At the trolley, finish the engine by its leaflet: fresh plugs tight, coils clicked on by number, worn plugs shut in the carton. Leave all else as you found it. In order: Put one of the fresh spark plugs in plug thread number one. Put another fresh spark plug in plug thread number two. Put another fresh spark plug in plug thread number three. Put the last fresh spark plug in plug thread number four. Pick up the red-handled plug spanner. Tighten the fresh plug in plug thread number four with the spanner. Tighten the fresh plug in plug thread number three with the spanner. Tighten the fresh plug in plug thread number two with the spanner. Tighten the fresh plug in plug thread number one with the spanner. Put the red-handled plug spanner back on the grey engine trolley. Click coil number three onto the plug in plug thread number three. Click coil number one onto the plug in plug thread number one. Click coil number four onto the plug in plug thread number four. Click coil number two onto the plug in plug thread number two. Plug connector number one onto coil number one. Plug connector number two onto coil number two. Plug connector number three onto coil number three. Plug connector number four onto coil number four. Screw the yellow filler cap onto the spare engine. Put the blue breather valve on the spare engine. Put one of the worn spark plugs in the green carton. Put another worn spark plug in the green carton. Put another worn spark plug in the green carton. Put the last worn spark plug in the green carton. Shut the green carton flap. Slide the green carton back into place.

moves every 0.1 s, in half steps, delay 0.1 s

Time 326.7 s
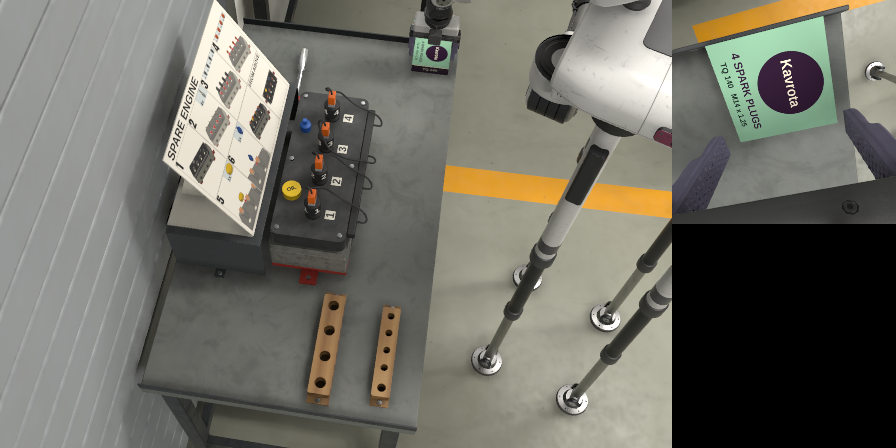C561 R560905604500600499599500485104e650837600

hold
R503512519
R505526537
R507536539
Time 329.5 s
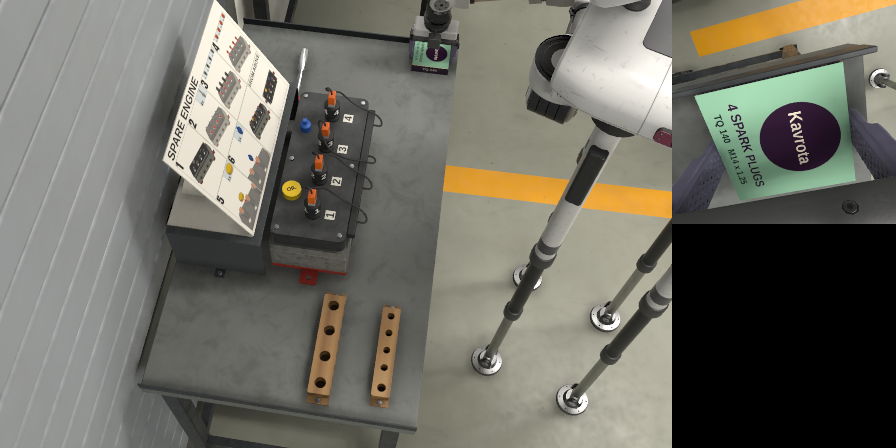C561 R561917611500600499599500485096e650843600

R494496474
R492496465
R492498462500502500500
R492498460
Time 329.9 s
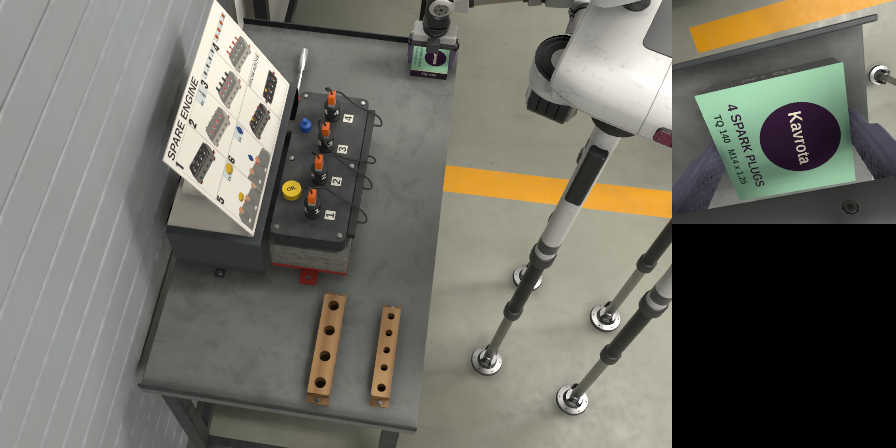C561 R559917605500600499599500484096e649844600

R492498460
R492500465e490500503
R493502470e493496504
R495500481
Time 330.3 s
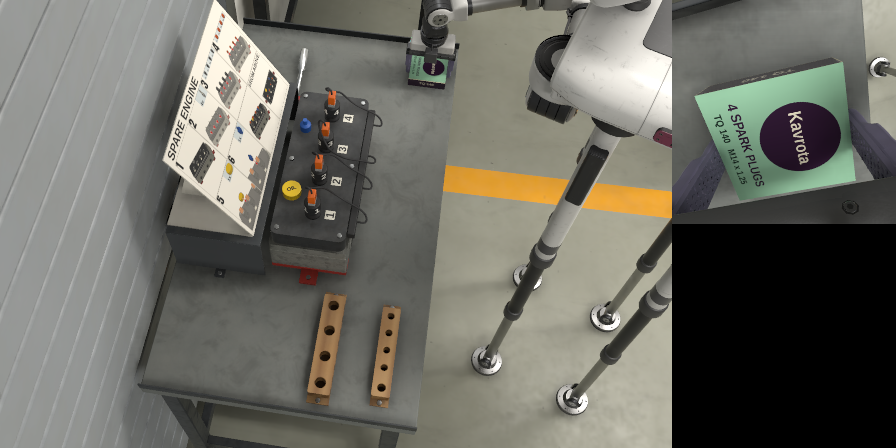C561 R558917598500600499599500484096e648844600

R499500493
hold
hold
R500500500500500500514
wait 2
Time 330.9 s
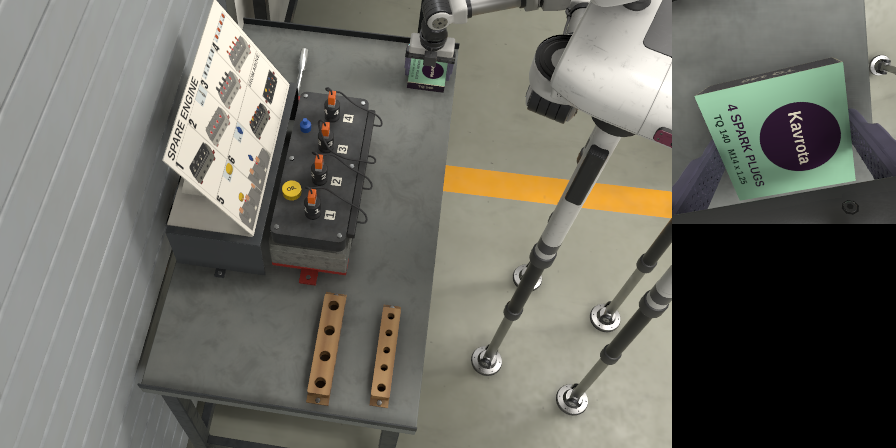C561 R558917597500600499599500484096e647844601

hold
hold
hold
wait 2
R500480500
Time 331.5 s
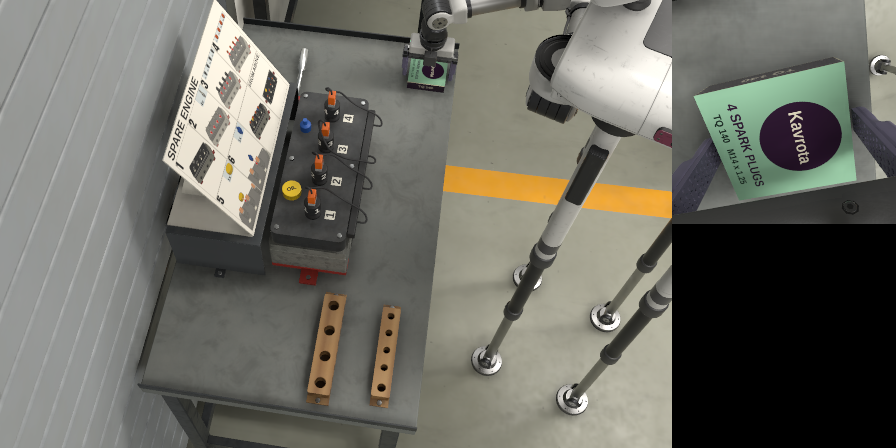C561 R558917597500600499599500484110e647844601

R500458500
R500444497
R499440490
R498432473e500466503
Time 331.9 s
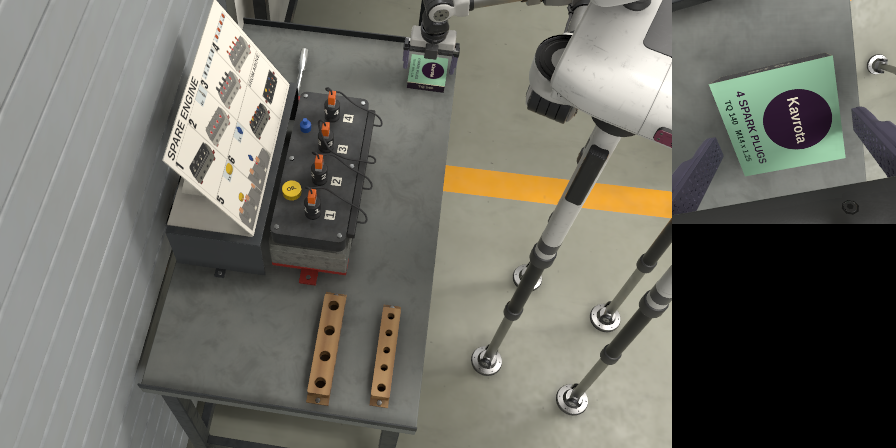C561 R558908596500600499599500484110e648841601

R497426453
R498424442
R495424439
R495424439e481454505
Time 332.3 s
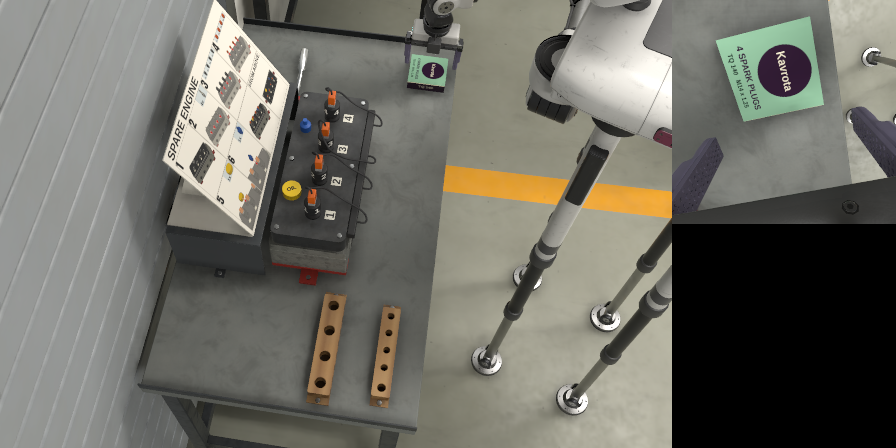C561 R557893587500600500599500484110e647834601

R495426439
R497436447
R498450457
R498472476
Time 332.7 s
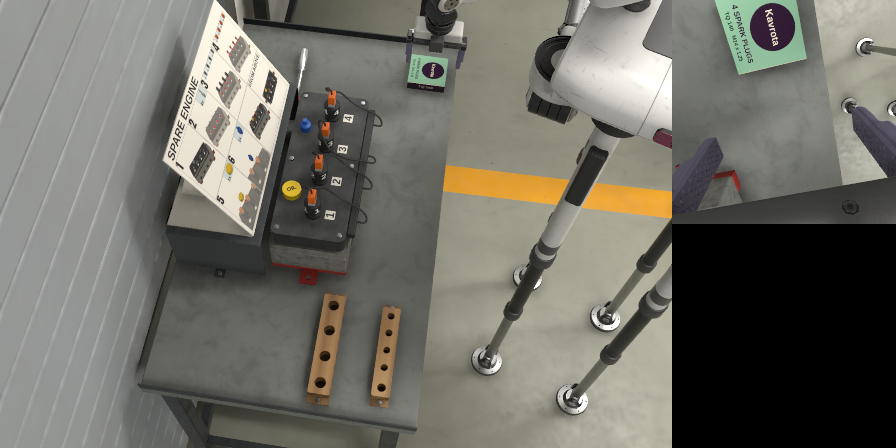C561 R557878575500600500599500484110e642824603

hold
hold
hold
hold
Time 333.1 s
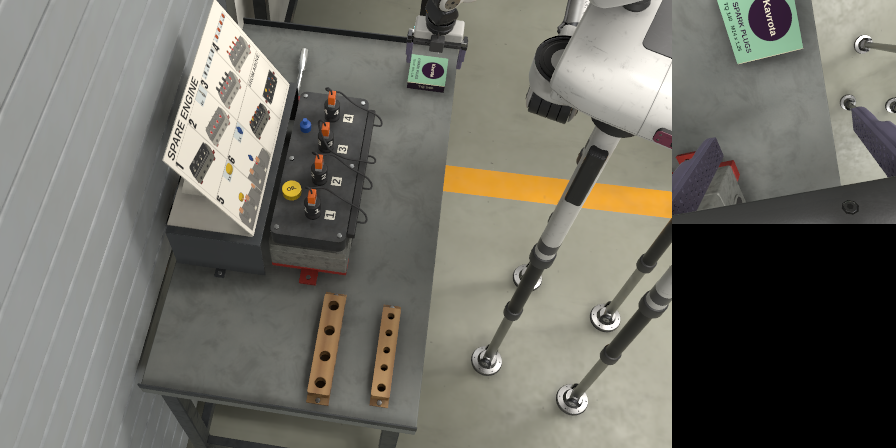C561 R556876573500600500599500484110e642824603

hold
hold
hold
hold
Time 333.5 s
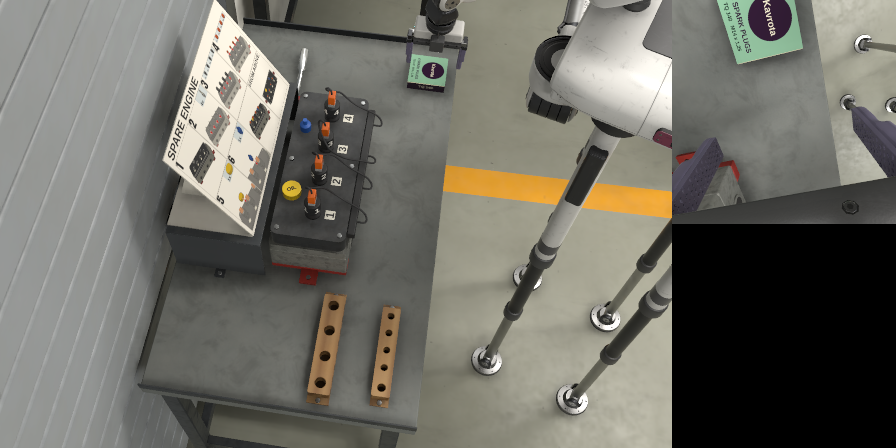C561 R556876573500600499599500484110e642824603

hold
hold
hold
hold
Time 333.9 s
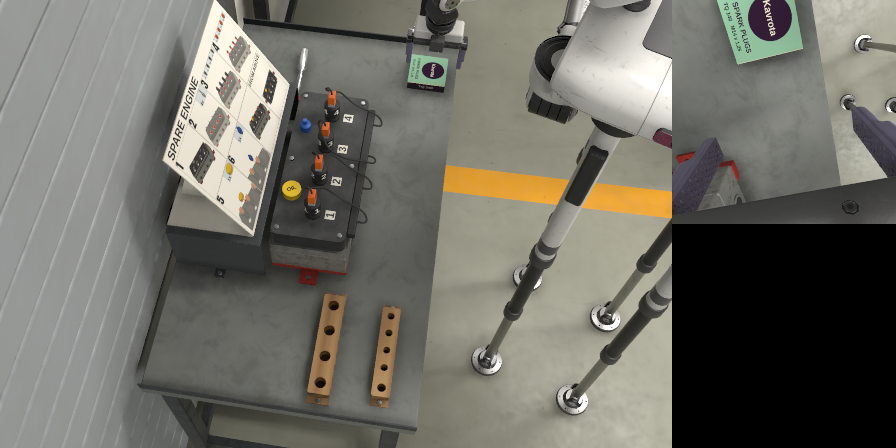C561 R556876573500600499599500484110e642824603

done
